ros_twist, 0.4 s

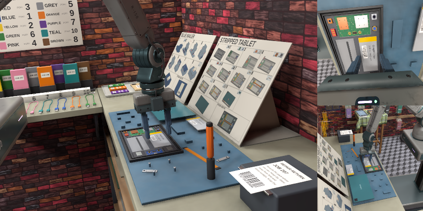R 545 93 34, 4 0 -100, 100 6 4, 52. Base. Camera 406 -747 359, 17 95 -28, 98 -19 -8

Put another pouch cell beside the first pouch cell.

twist: {linear: {x: 0.154, y: 0.073, z: 0.057}, angular: {x: 0.01, y: 0.04, z: 0.00}}
gripper: {position: 0.056}
cmd_vel: {linear: {x: 0.000, y: 0.000}, angular: {z: 0.000}}
